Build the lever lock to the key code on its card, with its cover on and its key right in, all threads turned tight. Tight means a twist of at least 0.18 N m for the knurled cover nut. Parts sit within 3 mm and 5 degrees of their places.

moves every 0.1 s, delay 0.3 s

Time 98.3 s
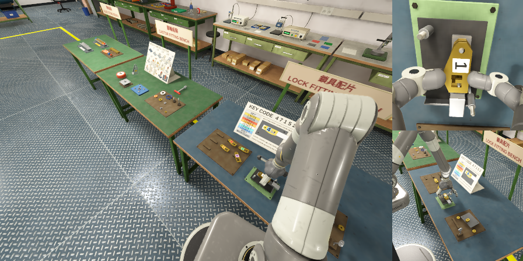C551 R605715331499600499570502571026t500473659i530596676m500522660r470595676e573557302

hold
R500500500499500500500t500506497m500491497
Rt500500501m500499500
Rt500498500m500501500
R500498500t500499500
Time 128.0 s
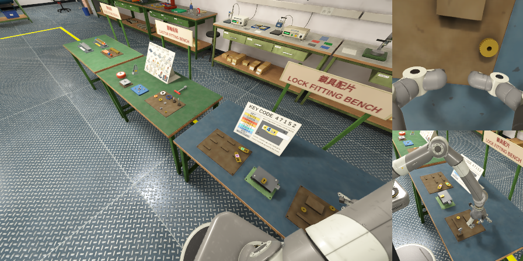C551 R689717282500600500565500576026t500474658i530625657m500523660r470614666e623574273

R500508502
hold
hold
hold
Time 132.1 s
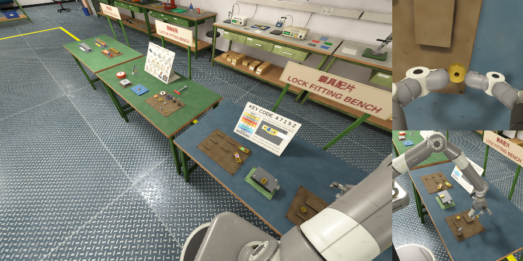C551 R679705296501600500565499576018t500478658i530595676m500519660r470606672e613567280

R445496527e468483513
R445496527e468485512
R445496527e467487512
R446496526e467489511
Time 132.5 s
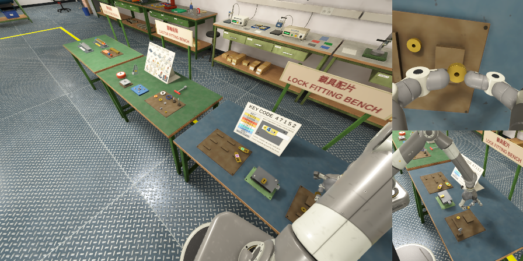C551 R658703307501600500565499576018t500478658i530595676m500519660r470606672e598557285

R446497526e468490510
R449499525500499501500e471493510
R455502522
R470508515
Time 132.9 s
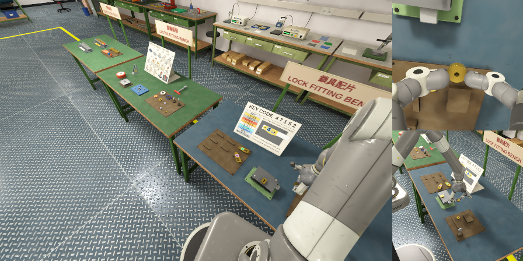C551 R633701319501600500565499576018t500478658i530595676m500519660r470606672e584551290

R484513508
R494510503
hold
hold
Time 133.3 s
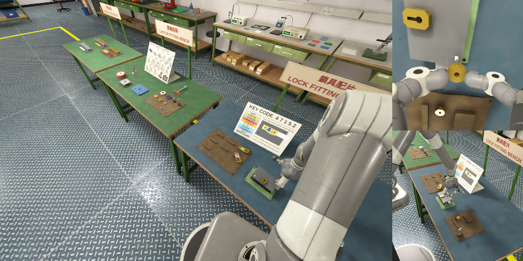C551 R619704326500600500564500577018t500478658i530595676m500519660r470606672e577551295

hold
hold
hold
R501501500
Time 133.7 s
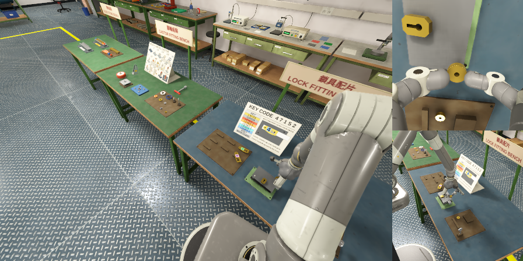C551 R619705326500600500564500577018t500478658i530595676m500519660r470606672e577552295

R501503500
R500504500
R500504500
R500504500
R500504500
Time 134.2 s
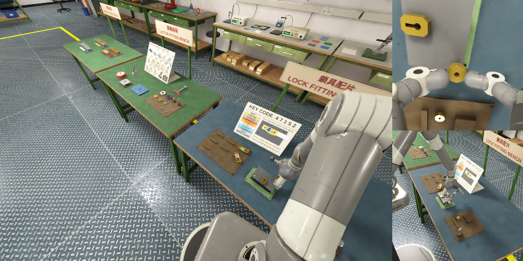C551 R619706326500600500564500577018t500478658i530595676m500519660r470606672e578553296

R500504500
hold
hold
hold
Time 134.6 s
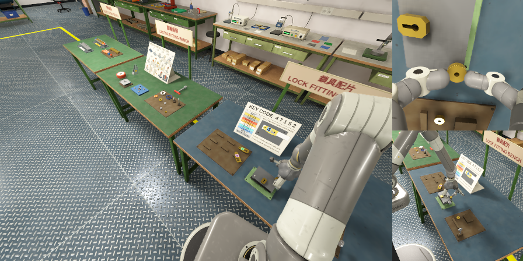C551 R619708326500600500564500577017t500478658i530595676m500518660r470606672e578554296

Rt500505497m500492496r500501499
R500499500501500499500t500501500m500499500r500501500
R500496501505500496500t500498500m500501500
R501494502508500494500t500497500m500503500r500501499
R503496503506500495500t500496500m500505500
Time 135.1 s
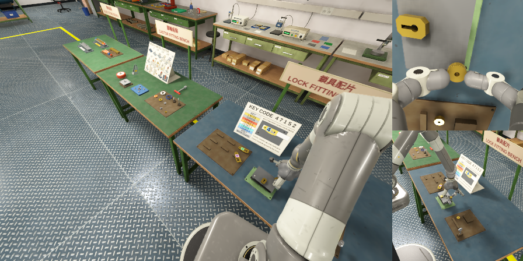C551 R619708326500600501564499577017t500478658i530595676m500518661r470605672e578553296

R503502505t500498500i500510495r500507496
R499504511i500517491r500513491
R496504516t500500499i500517491r500513490
R502503518i500515490r500510492
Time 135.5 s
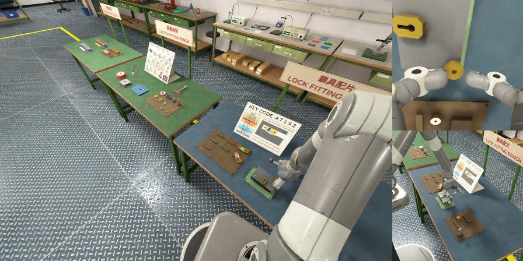C551 R620707328507599508564489576024t500475659i530595676m500522661r470606672e579551294

R510503515i500510492
R516502507t500500501i500507495
R518502499
R514502490
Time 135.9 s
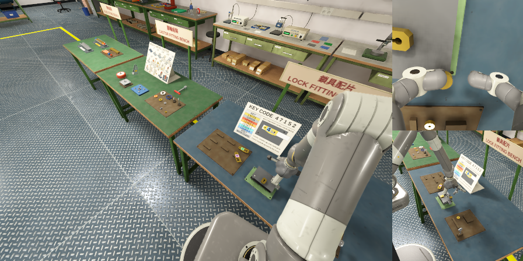C551 R621708334507599508564490576025t500475657i530616664m500523661r470617663e578554297

R508501484t500499502
R499501482
R491501484
R484502491
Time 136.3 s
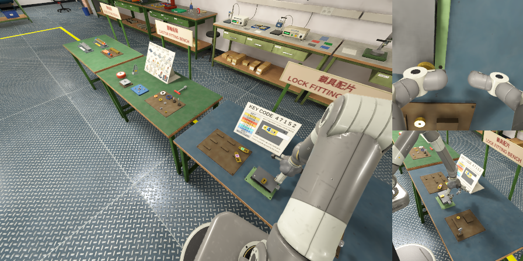C551 R626708332507599508564489576024t500476657i530620661m500523661r470618663e582554295

R482502500t500497502
R485502510t500497503
R490502516t500497503
R500502517t500497503
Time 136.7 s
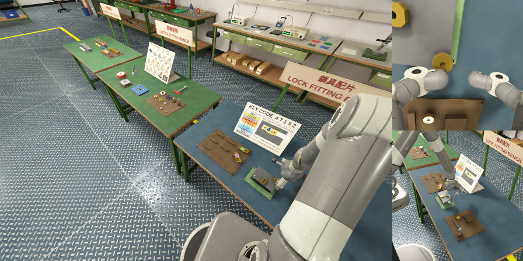C551 R622708328507599509564489576024t500476657i530620661m500523661r470618663e580552293

R509503514t500497502
R515503507
R518503499
R514503490
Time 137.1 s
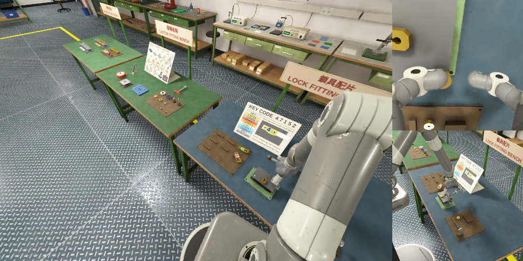C551 R621707334507599508564489576025t500475658i530620661m500523661r470618663e578554297

R508503484
R499502482
R491502484
R484502491
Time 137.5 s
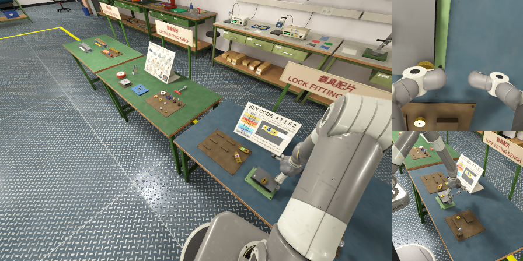C551 R626708333507599508564489576025t500475658i530620661m500523661r470618663e582554295

R481502500
R484502509
R490503516
R500503517
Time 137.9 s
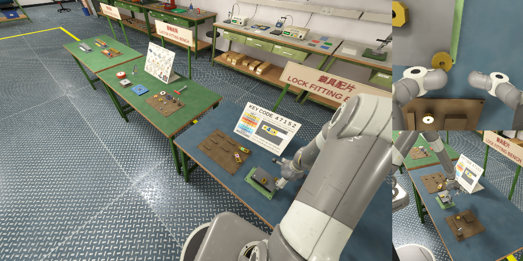C551 R623708328507599508564489576025t500475658i530620661m500523661r470618663e580552293

R509503514
R516503507
R519503500t500499501
R515502490
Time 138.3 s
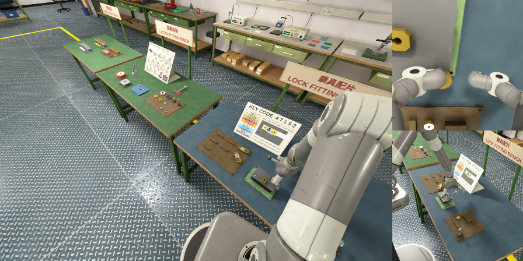C551 R620708334507599508564490576026t500474658i530620661m500523661r470618663e578554297

R508502483
R498502482t500499501
R491502484
R484502491
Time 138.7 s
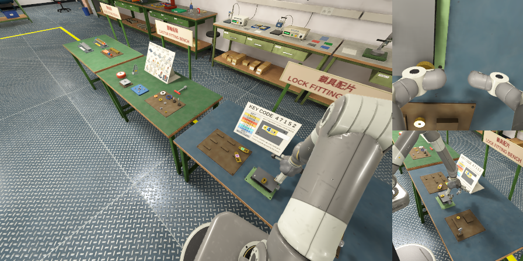C551 R627708333507599508564489576026t500474658i530620661m500523661r470618663e582554295

R481502500
R484502509
R490502515
R500502517
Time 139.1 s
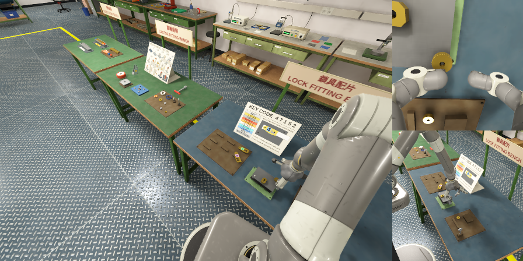C551 R622708328507599509564489576025t500475658i530620661m500523661r470618663e581552293

R509502515
R516502508e504508506
R519503500
R515503490
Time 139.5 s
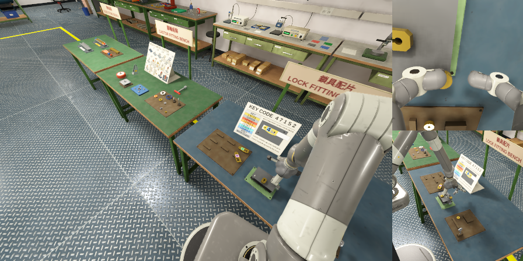C551 R620708334507599508564489576027t500473658i530620661m500523661r470618663e579554297

R510502483t500500502
R500502481
R490502484t500499502
R484502492
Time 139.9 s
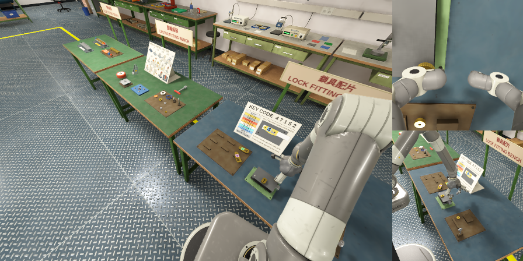C551 R627708332507599508564490576025t500475658i530620661m500523661r470618663e582554295

R481502500t500497502
R484502509t500496502
R490502514
R499503516t500496502
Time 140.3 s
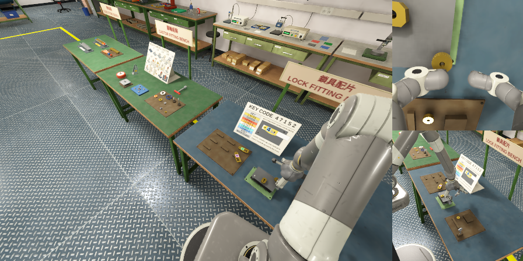C551 R623708328507599509564489576023t500477658i530620661m500523661r470618663e580552294

R508503515
R515503509
R519503502t500500501
R514503498
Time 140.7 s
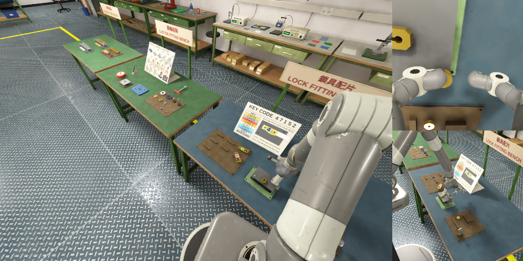C551 R620708334507599508564490576027t500473658i530620661m500523661r470618663e578554297

Rt500501501
hold
hold
R504503492t500500501
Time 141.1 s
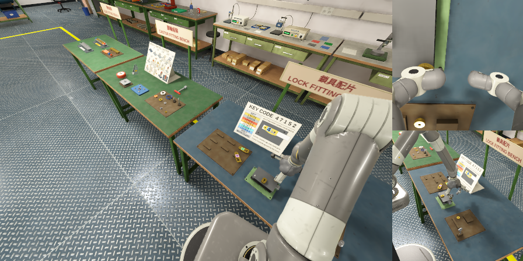C551 R625708335506599508564490576027t500473658i530620661m500523661r470618663e580555297

R505503485
R499502481
R491502483
R484502491
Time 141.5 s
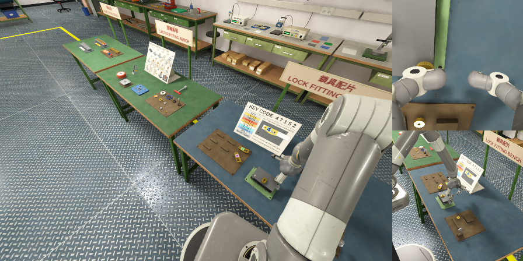C551 R627708332507599508564489576025t500475658i530620661m500523661r470618663e582554295

R481502498499500501500t500497502
R486501500497500502500t500496502
R493501498496500503500
R496502496495500504500
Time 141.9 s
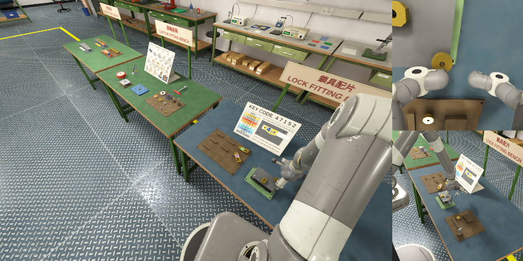C551 R623708328507599508564489576023t500477657i530620661m500523661r470618663e580552294

R497502496495501505500
hold
R500501500499500501500t500500499i500502498r500505496
R500500499t500501499i500503497
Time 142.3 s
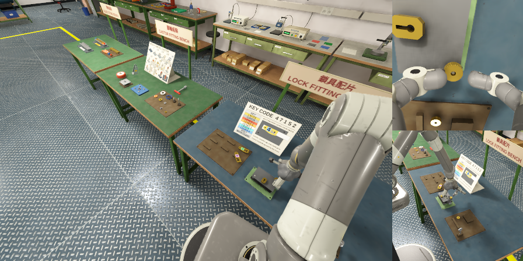C551 R619708327502600502564497577026t500474659i530620661m500523661r470618663e579554296

Ri500504496r500505496
Rt500505500i500504496m500495500r500504496
Rt500505500i500503498m500494500
Rt500505500
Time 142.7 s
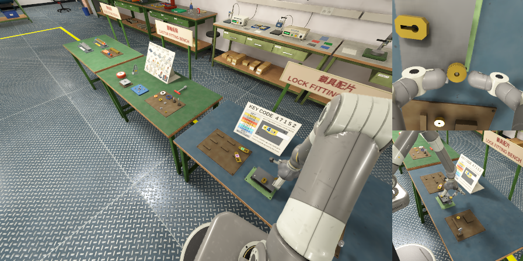C551 R619709326500600500564500576026t500474658i530621660m500523661r470621660e579554297

Rt500504500m500494500
Rt500501498i500499501m500495497
Rt500508495i500495504m500484491r500495505
Rt500514491i500493506m500475483r500493506
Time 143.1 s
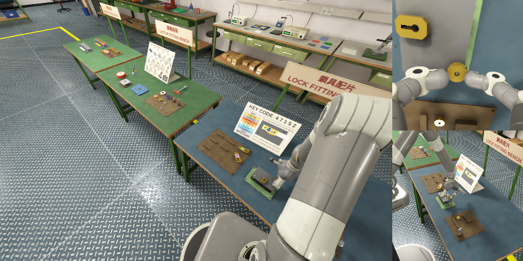C551 R619708326500600500564500577018t500478659i530625657m500519661r470624657e579554297

Rt500517490i500493506m500472481r500493506
R499500500500501500500t500518489i500492506m500470480r500490508
R499500500500509500500i500492506r500494505
R499500500500517500500t500518489i500492506r500495503
R499500500500523500500i500492505
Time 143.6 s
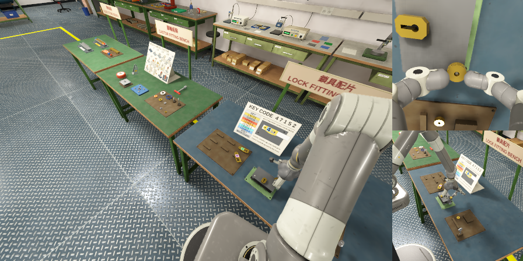C551 R619708326500600500564500576017t500478658i530618663m500518661r470615665e579554297

R499500500500526500500i500492505r500497502
R499500500500527499500i500493504r500494504
R499500500500527499500i500493504
R499500500500527500500i500494503r500497502e487505510
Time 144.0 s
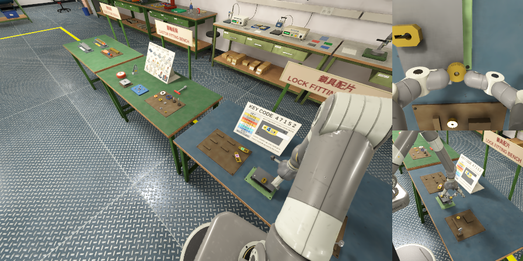C551 R619708326500600500583500556017t500478658i530608670m500518661r470608670e576555299

R500500501500527500500
R499500501500527500500i500496502r500501499
R499500501500527500500i500496502r500501499
R500500501500527500500
